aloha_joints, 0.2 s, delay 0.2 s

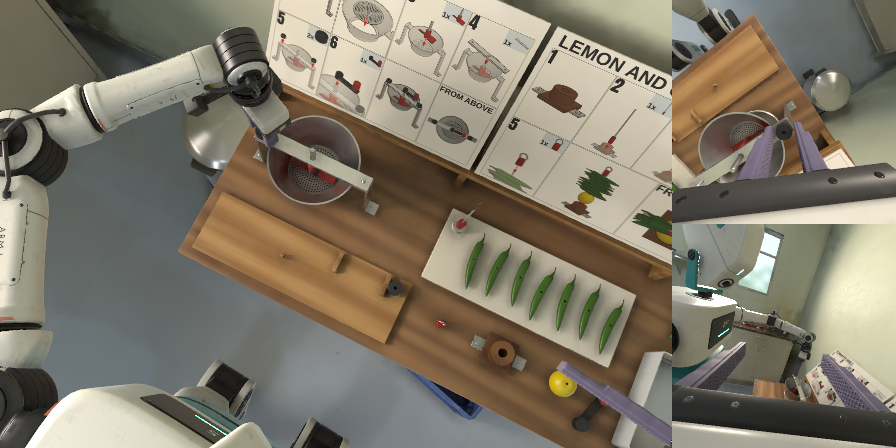R joints 22 55 29 108 -37 91 -43, 330 -268 1265, 9 99 -7, 98 -8 16, 128. L joints 89 37 -89 75 -91 89 -165, 560 247 923, 0 0 -100, 37 93 0, 35. Torso joints 366. Base. Camera 283 -59 1915, 19 11 -97, 51 -86 0
[1.548, 0.652, -1.561, 1.301, -1.586, 1.560, -2.873, 0.27, 0.390, 0.963, 0.510, 1.877, -0.638, 1.595, -0.750, 1.00, 0.366, 0.000, 0.000, 0.000]

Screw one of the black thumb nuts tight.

[1.568, 0.652, -1.592, 1.302, -1.567, 1.546, -2.240, 0.27, 0.393, 0.966, 0.508, 1.876, -0.636, 1.594, -0.748, 1.00, 0.365, 0.000, 0.000, 0.000]
